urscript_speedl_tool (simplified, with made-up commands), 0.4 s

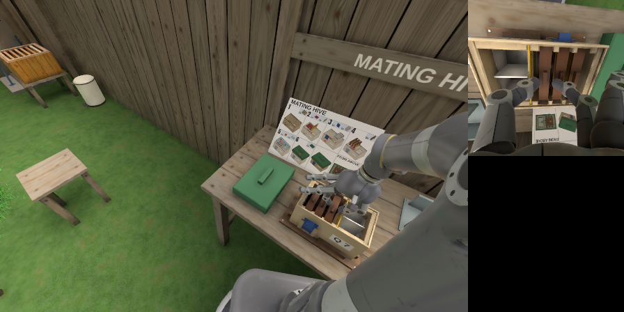R 357 608 337, -8 99 7, -79 -10 61, 23, tips 0 -24 176, 30 121 161, 0 22 179, -30 125 156. Base. Head 9 47. Camera 1566, 0 73 68, 100 0 0

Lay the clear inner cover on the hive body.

speedl(in_tool([0.015, -0.105, -0.114, 0.01, 0.01, 0.00]), a=5)
rq_move(209)
set_thumb([0.000, 0.009, 0.000])
set_index([0.000, -0.005, 0.004])
set_middle([0.000, -0.001, -0.002])
set_ring([0.000, 0.000, 0.000])
set_base([0.000, 0.000, 0.000])
set_head([0.00, 0.00])
